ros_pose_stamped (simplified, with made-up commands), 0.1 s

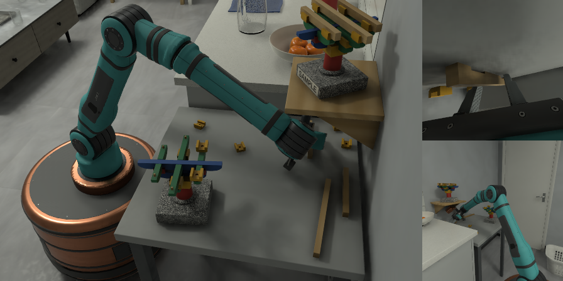R 875 -164 17, 25 78 -57, -95 30 0, 42. Base. Camera 762 -1138 805, -15 76 -64, 99 14 -7
pose: {position: {x: 0.8754, y: -0.1636, z: 0.0173}, orientation: {x: -0.525, y: 0.715, z: 0.272, w: 0.372}}
gripper: {position: 0.0425}
base: {forward: 0.0000, left: 0.0000, turn_left: 0.000}

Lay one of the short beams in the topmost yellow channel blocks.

pose: {position: {x: 0.8763, y: -0.1618, z: 0.0171}, orientation: {x: -0.525, y: 0.715, z: 0.272, w: 0.373}}
